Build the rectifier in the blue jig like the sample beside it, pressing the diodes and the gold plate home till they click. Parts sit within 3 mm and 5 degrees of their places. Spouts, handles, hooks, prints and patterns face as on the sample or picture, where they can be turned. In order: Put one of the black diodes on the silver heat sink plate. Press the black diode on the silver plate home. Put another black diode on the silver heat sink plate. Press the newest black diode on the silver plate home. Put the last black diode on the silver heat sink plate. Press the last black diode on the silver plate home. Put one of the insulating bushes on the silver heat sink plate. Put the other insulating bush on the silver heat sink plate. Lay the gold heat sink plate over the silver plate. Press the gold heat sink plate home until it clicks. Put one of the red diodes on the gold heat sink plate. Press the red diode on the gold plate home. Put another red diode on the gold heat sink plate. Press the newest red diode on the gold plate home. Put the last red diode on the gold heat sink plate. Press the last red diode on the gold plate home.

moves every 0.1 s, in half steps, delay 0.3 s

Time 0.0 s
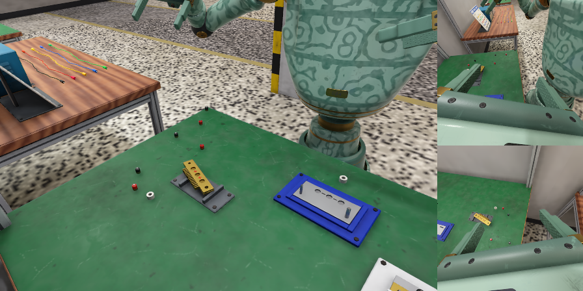C536 R455542442463558428408485536110e479564530 L575543382431540560572531562110e663569370

hold
R500492502e502488508 L500492502e514480497
R500476502e502464518 L502478501e532446495
R503462503e503446522 L502462501e536422498
R503456503e503440520 L503456503e531418501
R500462500e502444518 L500462500e523428503
R500476498e501460512 L499476496e517450502
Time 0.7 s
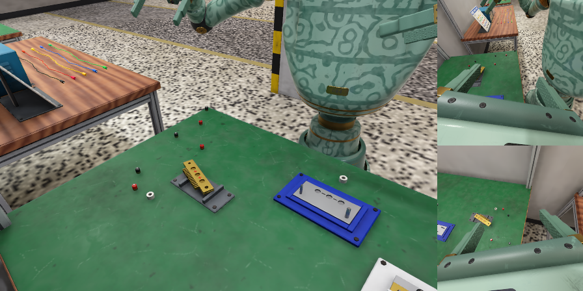C536 R455538442463558427408485536110e479560532 L575540382431540560572531562110e666563369

R500490498e500482508 Le510474500
hold
hold
hold
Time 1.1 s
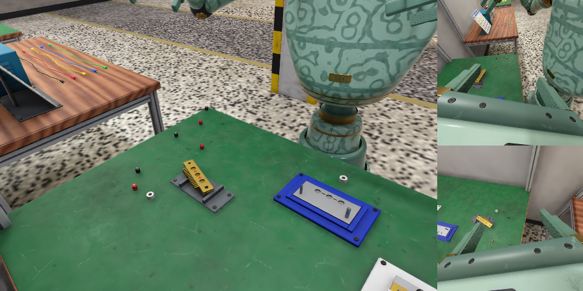C536 R455531442462558428408485536110e479548535 L575533382431540560572531562110e671548370

hold
R497504503500502500460
R491512504500504500460 L500500500
R483524508498506499460
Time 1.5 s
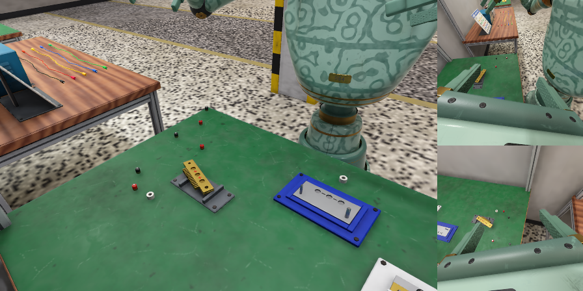C536 R455531442462558428408485536110e479548536 L575533382431540560572531562110e672547369

R477536514498508499460
R472552519498510499463
R471566523498512499500
R472582529497514497500
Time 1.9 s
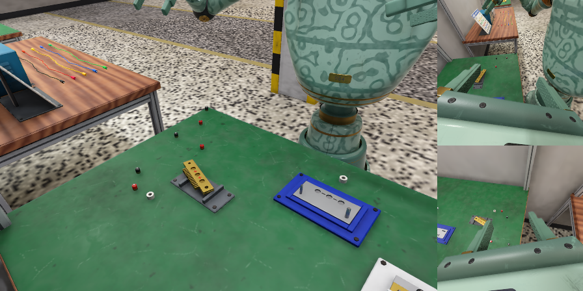C536 R452535443460557428409486539055e481551536 L575533382431540560572531562110e672547369

R477594534497516497500
R488602538497514497500e605578492
R499604539498514499500e616572485
R511602538498514499500e623560481
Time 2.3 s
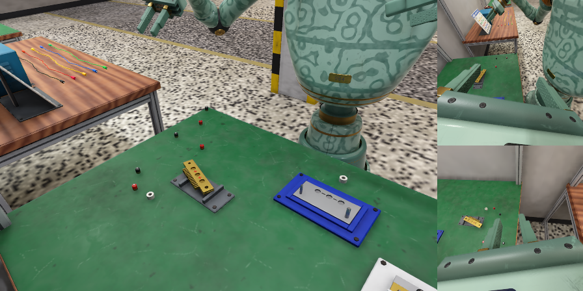C536 R446552449455557431413488548033e493564537 L575533382431540560572531562110e672547369

R522600540497514497500e622534496
R530598540497514497500e606488541
R539596542499516496500e584446577
R549590544497516497500e577436574
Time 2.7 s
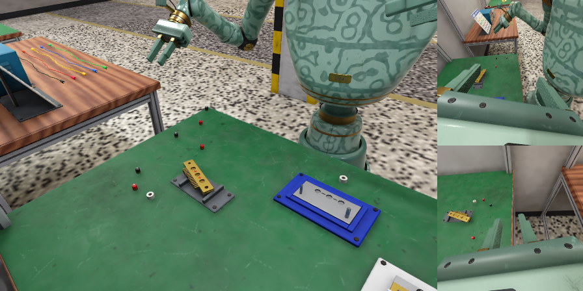C536 R447577458448556435419492558033e525581534 L575533382431540560572531562110e672547369

R558584544497514497500e582446551
R565576540497516497500e585458527
R569568539495518497500e586460515
R564556538495518497500e578464506
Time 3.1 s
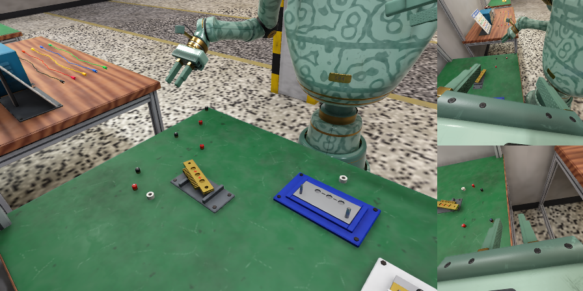C536 R458598467443557441425494566033e544569548 L575533382431540560572531562110e672547369

R558546536497516497500e568468500
R548536530497514497500e554474495
R538526522498510499500e544480494
R526516514500508498500e528488496
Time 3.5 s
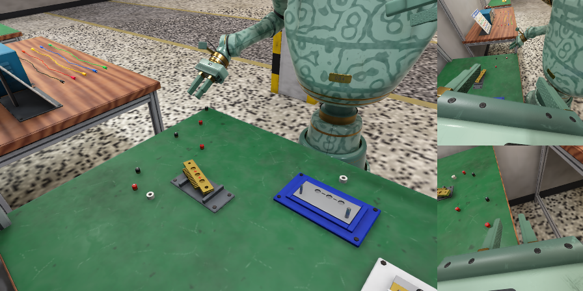C536 R471609474437556446434498575033e558563550 L575533382431540560572531562110e672547369

R514508509500506498500
R507504504
hold
hold
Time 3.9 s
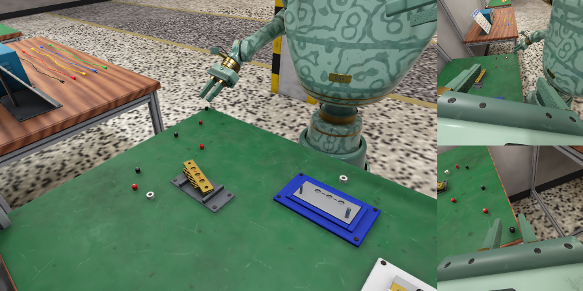C536 R478615479434556450440500580033e568559548 L575533382431540560572531562110e672547369

hold
R498506499
R497514497
R497522497e482508502
R497526495502498500500e479508505
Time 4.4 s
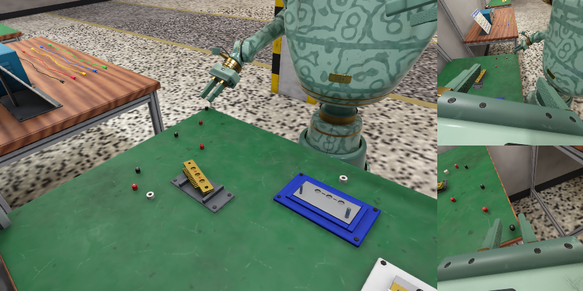C536 R479615479434556450440500580033e569558548 L575533382431540560572531562110e672547369

R497524497e484508502
R498518499e490506502
R500510500e494504501
R500506500e496502501
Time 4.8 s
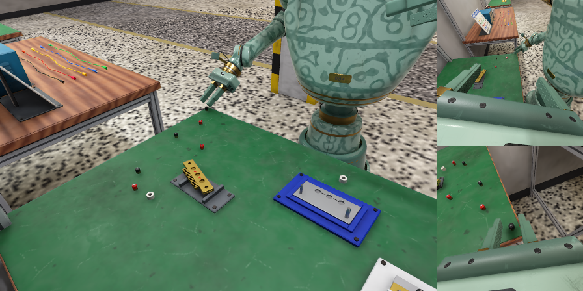C536 R478619478434557450440500580033e566560548 L575533382431540560572531562110e672547369

Re498500500
hold
hold
R502498500500500500467
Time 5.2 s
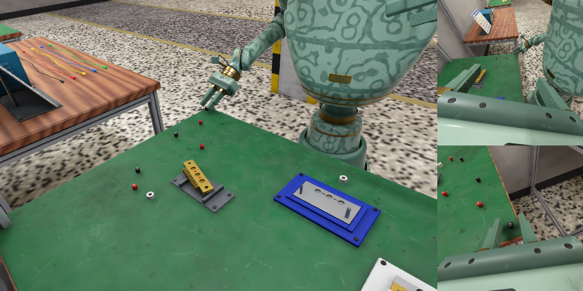C536 R478622478434557450439499579033e564561548 L575533382431540560572531562110e672547369

hold
hold
hold
hold
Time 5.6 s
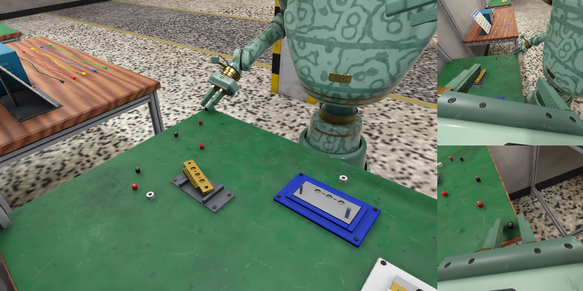C536 R478622478434557450439499579015e564561548 L575533382431540560572531562110e672547369

hold
R500494500
R501484498e496492509
R507474488e498490509
R517468475
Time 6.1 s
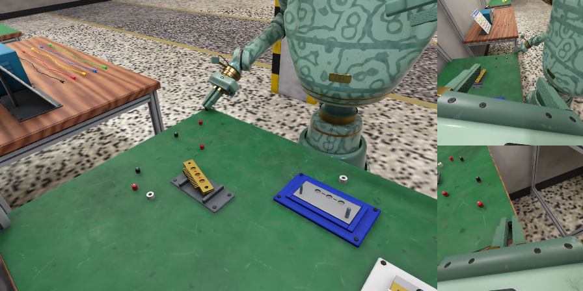C536 R478622478435557450439499579009e564561548 L575533382431540560572531562110e672547369

R531472456500496500500
R544482434500490500500
R555490419500482500500e497518488
R563494409500476498500e477520497
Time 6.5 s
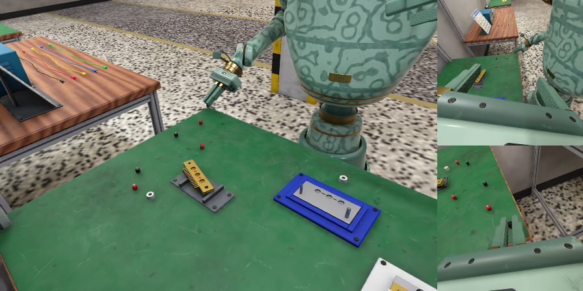C536 R481616474435557450439499579009e565560549 L575533382431540560572531562110e672547369

R566496404498472499500e468526493
R565500402500472500500e458536487
R567502402500472500500e453542482
R568502404500472498500e460546470
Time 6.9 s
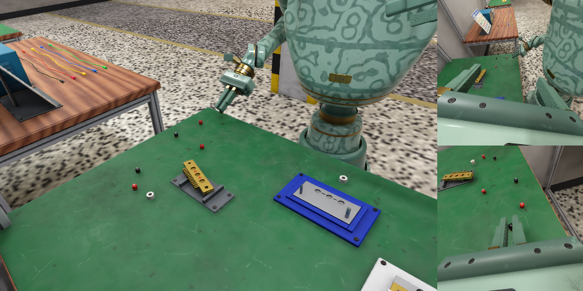C536 R493614455442557442429499570010e566564546 L575533382431540560572531562110e672547369

R568500404500470498500
R567500402500470498500e450552454
R567502402500472498500e450550446
R568502404500472500500e458548436
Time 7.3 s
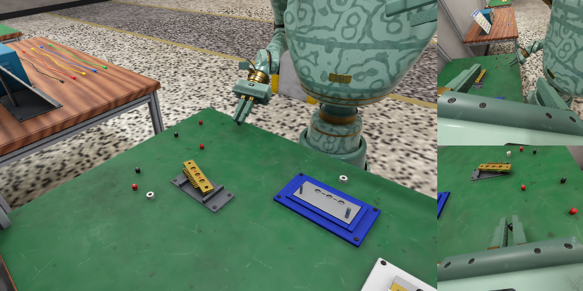C536 R507614434455557431416499554011e558573541 L575533382431540560572531562110e672547369

R568500404500472500500e449548430
R568502404501472498500
R568502404501470498500
R568500404500470498500e452532411
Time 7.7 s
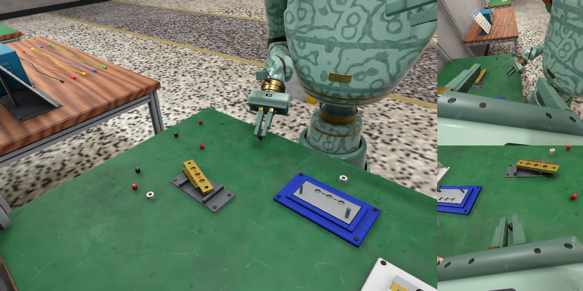C536 R522614413469557424407499536011e550583529 L575533382431540560572531562110e672547369

R566500404500472498500e455526406
R566502404500472498500e464518402
R566502406500472500500e457510397
R565500409500474500500e461502396
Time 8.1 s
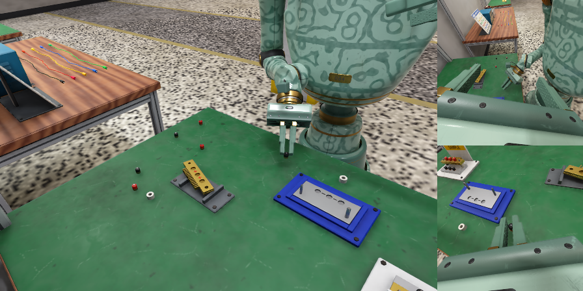C536 R536614391486557419401499516011e541592510 L575533382431540560572531562110e672547369

R556502417501476498500e476496407
R551502428501478498500e474490416
R542500443500482498500e469486427
R529502456500486500500e477486444
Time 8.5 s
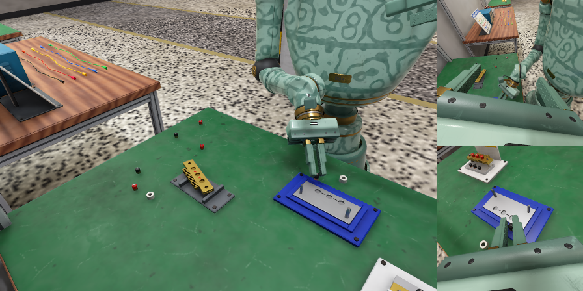C536 R552614369503557418400499495011e532594484 L575533382431540560572531562110e672547369

R518504471502490500500
R510504483
R506502492500498498500
hold
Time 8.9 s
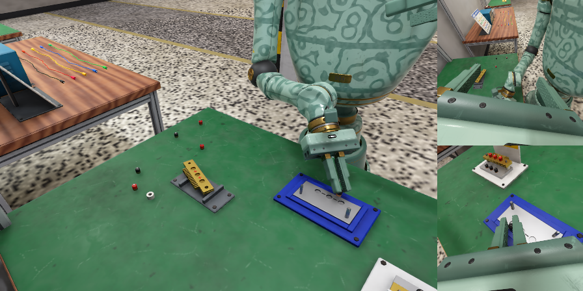C536 R558615359512558419401499485011e528592473 L575533382431540560572531562110e672547369

hold
R498498500498500500500
R498498499494500499500
R495498497487500499500
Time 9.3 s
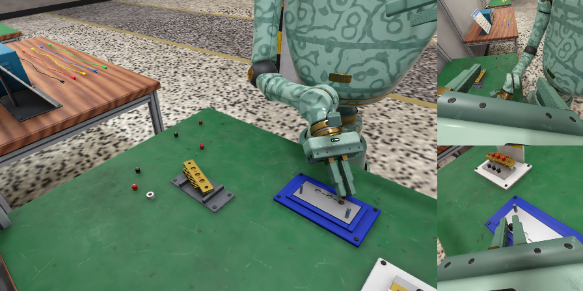C536 R559615357513558419401500483011e528591470 L575533382431540560572531562110e672547369

R495498497485500497500e481502508
R496496499487500497500
Re484498502
R498498500496500499500
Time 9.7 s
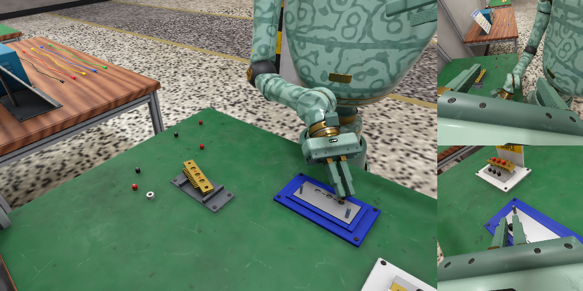C536 R559615357514552416401499483011e527591471 L575533382431540560572531562110e672547369

R498498500498500500500
hold
hold
R502502500
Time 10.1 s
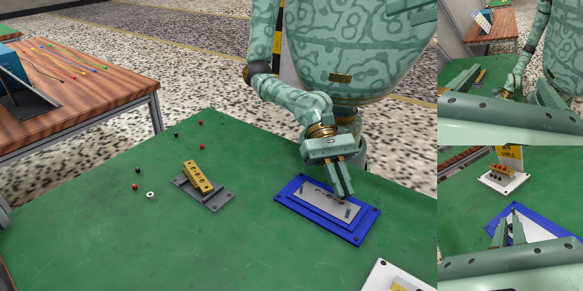C536 R558614357514548413401499483011e523591472 L575533382431540560572531562110e672547369

R502504500
R502506500
R500506502
R500506502
R500506502
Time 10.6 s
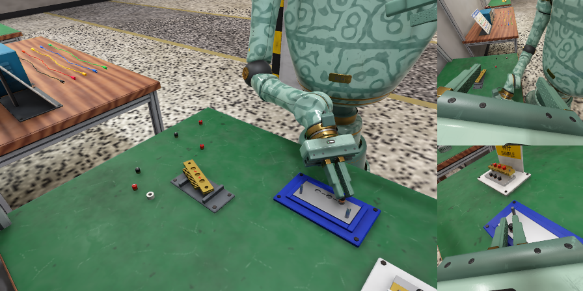C536 R558615356514548413401499483011e524591472 L575533382431540560572531562110e672547369

R500506500
R500506500
hold
hold
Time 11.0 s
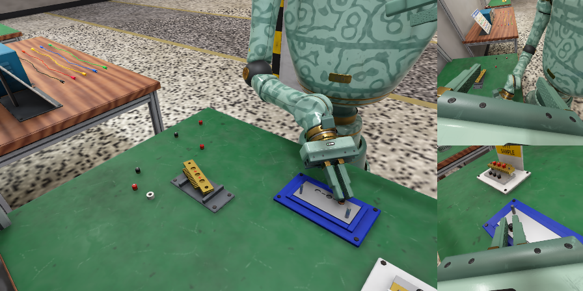C536 R558616357514548413401499483011e524591472 L575533382431540560572531562110e672547369

R500502502500500500510
hold
hold
R500498500
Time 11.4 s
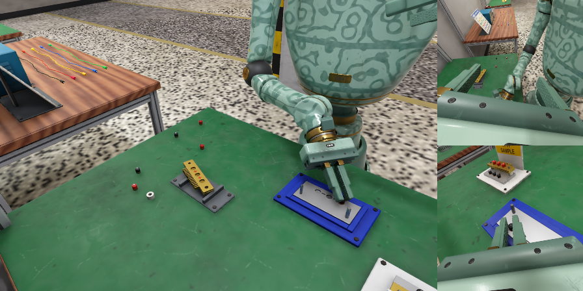C536 R558617356514548413401499483011e524591472 L575533382431540560572531562110e672547369

hold
R500494500
R500488500
R500486500
R500486502500500500479
R499488504
